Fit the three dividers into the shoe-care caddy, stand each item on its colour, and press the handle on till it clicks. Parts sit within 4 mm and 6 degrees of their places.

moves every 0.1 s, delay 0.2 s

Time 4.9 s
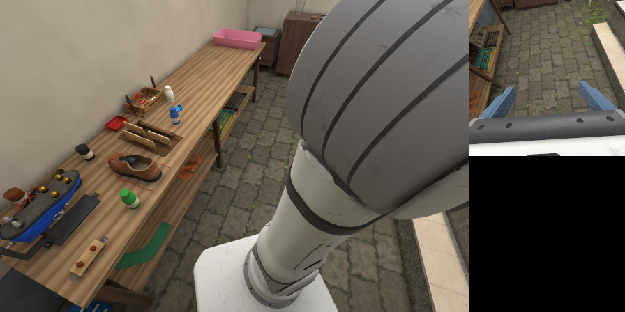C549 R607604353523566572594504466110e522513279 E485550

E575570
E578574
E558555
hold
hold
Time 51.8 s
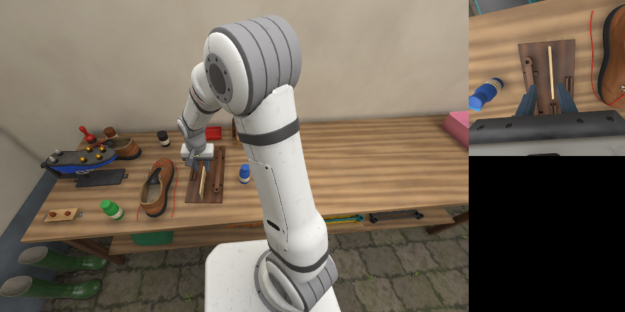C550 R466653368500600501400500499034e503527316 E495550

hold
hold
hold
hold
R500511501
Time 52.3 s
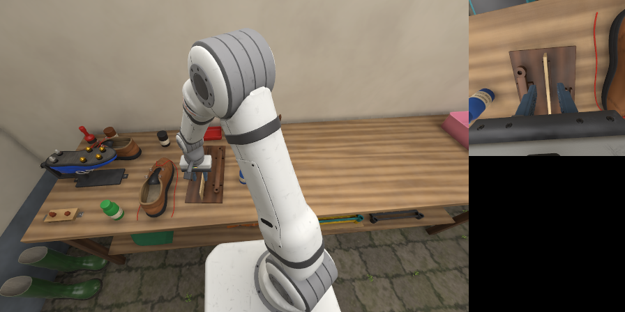C550 R464665364500600501400500499034e499531320 E495550

R500522501
R500531501
R500532501
R500531500
R500527500
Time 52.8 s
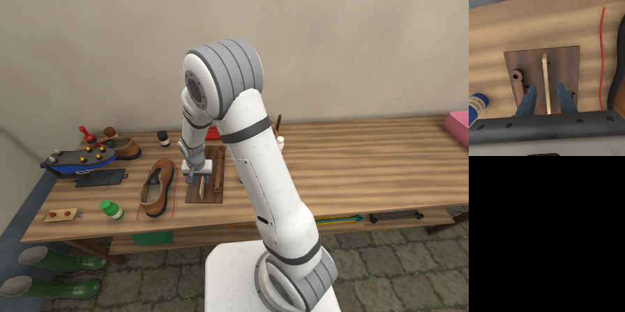C550 R463673365500600501400500499034e496535324 E495550

R500516500
R501506499
hold
R500500500500500500466
hold
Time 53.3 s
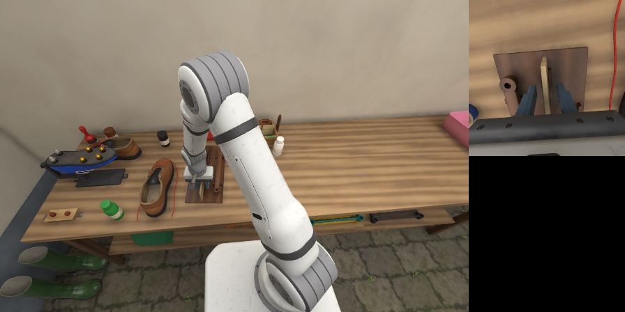C550 R464683365500600501400500499034e491541330 E495550

hold
hold
hold
hold
hold
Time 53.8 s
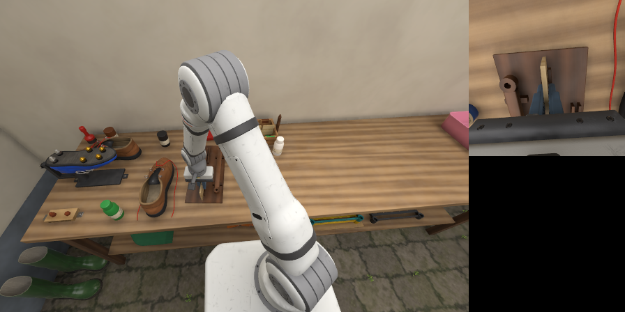C550 R463683365500600501400500499006e491541330 E495550

hold
R500487500
R500473500
R500456500
R501447500
R502440502
R505440505
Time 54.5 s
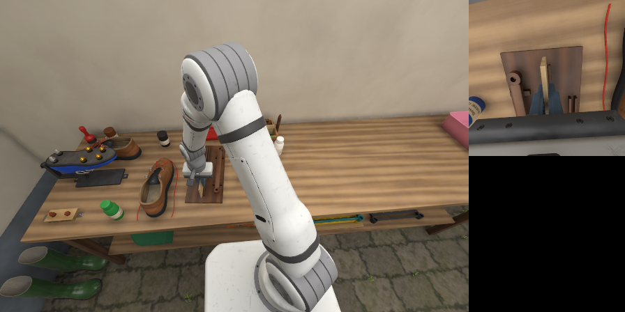C550 R464673365500600501400500499005e495536325 E495550

R514447515
R523456526500499500500
R532472537
R537486543501499500500
R540497546501499500500
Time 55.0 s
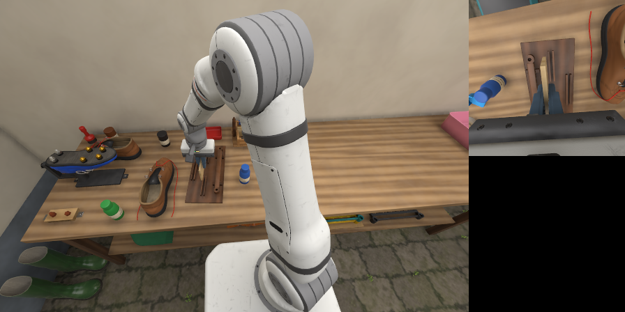C550 R469646371500600501400500499005e508524313 E495550

R540500547501498500500
R540501546
R540501546501499499500
R540501547502499499500
R541501546502498500500
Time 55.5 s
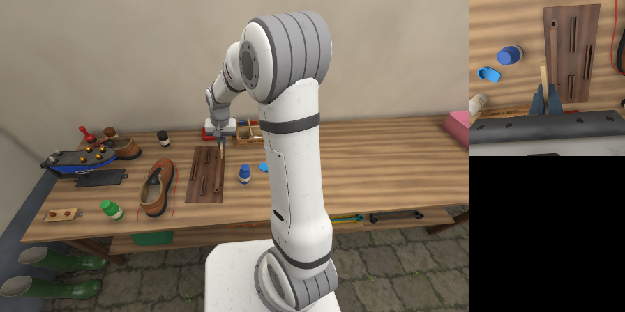C550 R488643393499600502400499496005e516527323 E495550

R540501546
R540501546501499500500
R540501547501499499500
R540501547501498499500
R540501546502498500500
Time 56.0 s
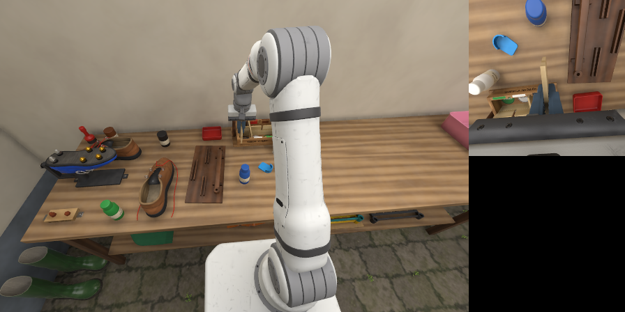C550 R508643416499600503400500494005e523535337 E495550

R540501546
R541500546502499500500
R539502545501499500500
R531512536501499500500
R522524525
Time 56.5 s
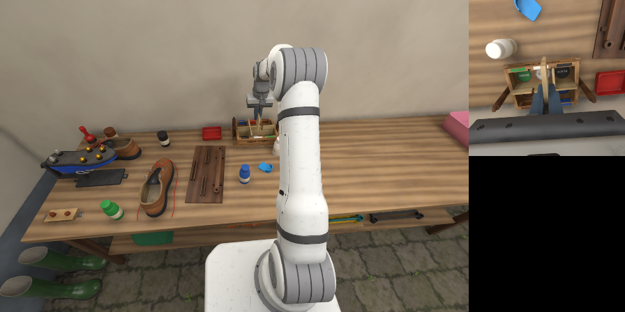C550 R528644440499600505400500492005e532547351 E495550

R511534512
R504538504
R500536500
R500530499
R500517500
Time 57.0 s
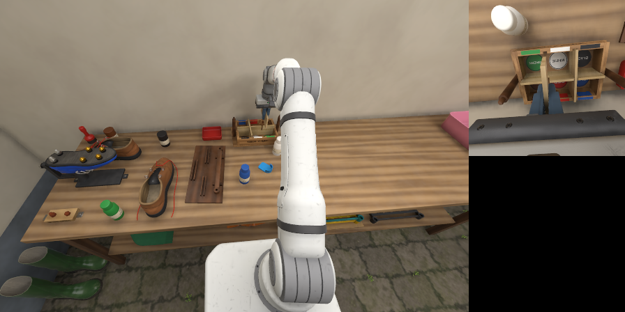C550 R538656451499600506400500491005e536561361 E495550

R500507499
hold
hold
hold
R499501501
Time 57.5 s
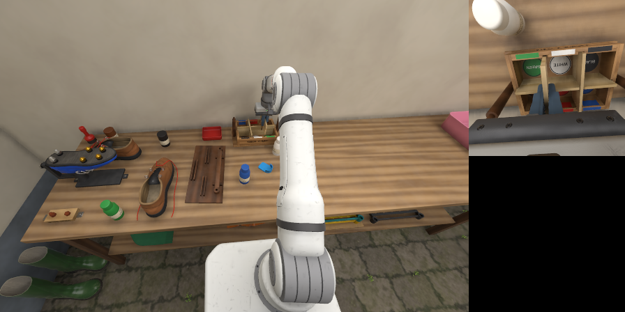C550 R538664451499600506400500491005e537565363 E495550

R498504503
R498509503
R499512502
R500512500
R500508499
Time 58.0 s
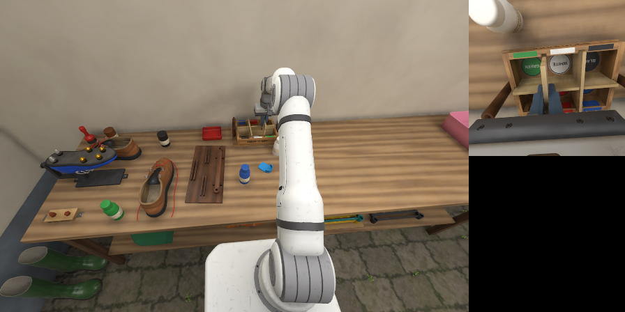C550 R537666452499600506400500491005e536566364 E495550

R500504498
R501501496
R501501497
R500503499
R500505500
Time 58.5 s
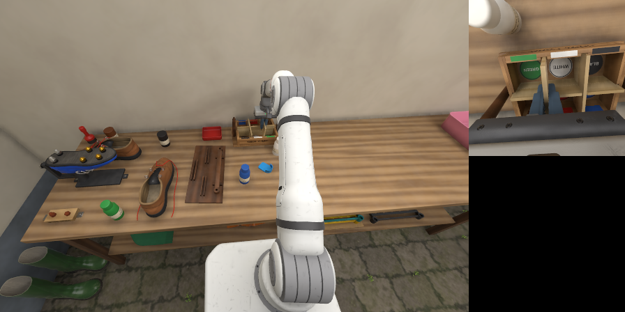C550 R537670451500600506400500491005e536568365 E495550

R500505500
hold
hold
hold
R500502500498499500500
R500506501496499499500
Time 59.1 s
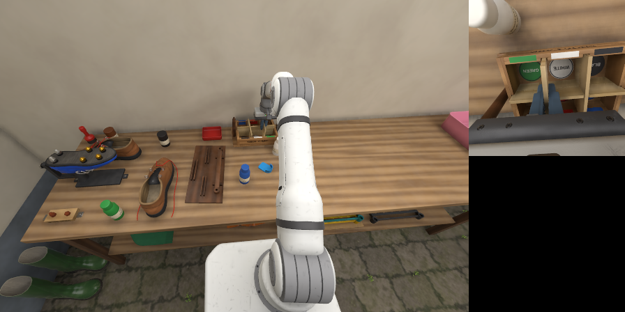C550 R537672451499600506400500491005e536568365 E495550

R500513501496500499500
R500518501
R500518500499500500500
R500515500
R500511500
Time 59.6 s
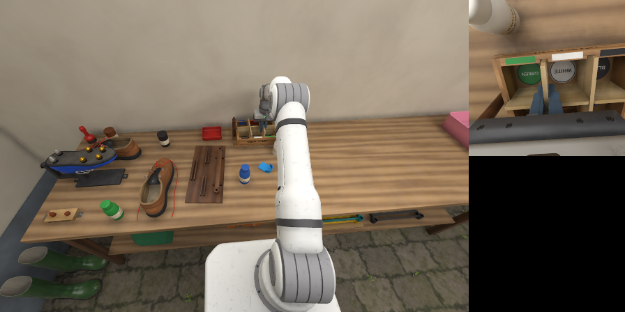C550 R537677451500600501400501490005e536574368 E495550

R500508500
R500504500
hold
hold
R500501500500500500521
hold
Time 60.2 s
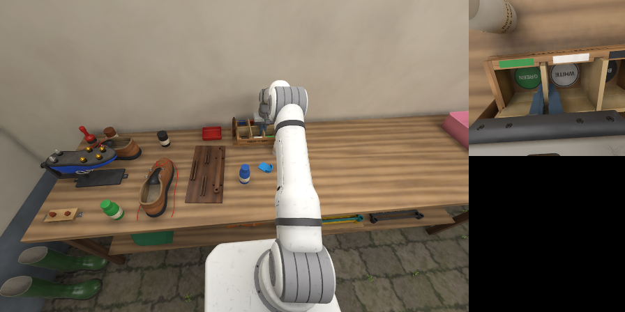C550 R537681451500600501400501490005e536577369 E495550

hold
hold
hold
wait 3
R500488500
R500474500
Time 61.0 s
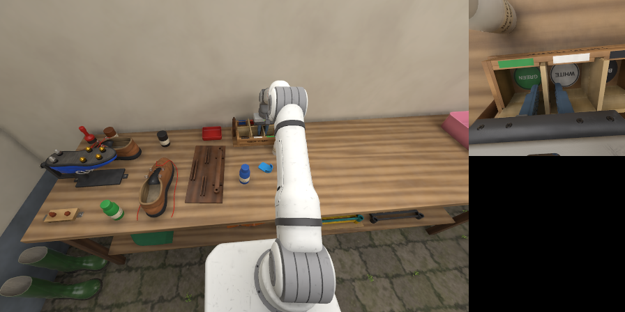C550 R537681451500600501400501490026e536577369 E495550

R500457500
R500448499
R500442498499502500500
R499442495499504500534
R497450488497510500500
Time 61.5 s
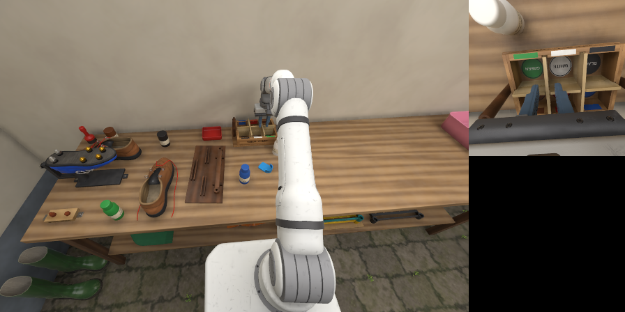C550 R537664451500600501400501490026e536569366 E495550

R495462481496515500500
R494479477495519501500
R494491476495519501500
R494498475495520501500
R493500475495520501500
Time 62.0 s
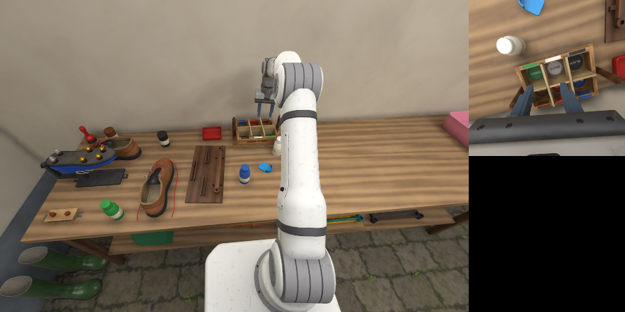C550 R535645444499600496401500513050e535557358 E495550

R493500475495520501500
R493501476495520502500
R493500476496520502500
R493500476496520503500
R493499476496520503500
